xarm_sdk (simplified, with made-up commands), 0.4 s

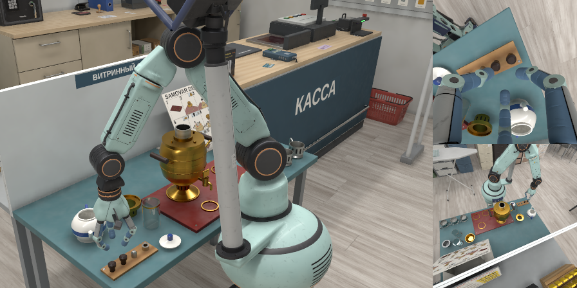R 198 347 88, 0 -1 -100, 84 54 0, 39, tips 0 -27 146, 24 14 146, -24 14 146. Base. Camera -621 934 879, 56 -70 -44, -77 -64 3
arm.set_servo_cartesian([198.0, 347.5, 88.5, -179.8, 0.3, 122.9])
arm.set_gripper_position(233)
arm.move_thumb(0.0, -27.5, 146.5)
arm.move_index(23.7, 13.8, 146.4)
arm.move_middle(-23.7, 13.8, 146.4)
base.move(0.0, 0.0, 0.0)

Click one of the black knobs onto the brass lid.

arm.set_servo_cartesian([193.1, 364.2, 57.1, -180.1, -0.1, 122.2])
arm.set_gripper_position(235)
arm.move_thumb(0.0, -27.6, 146.5)
arm.move_index(24.0, 13.3, 146.6)
arm.move_middle(-24.3, 13.7, 146.8)
base.move(-0.2, -0.2, 0.0)
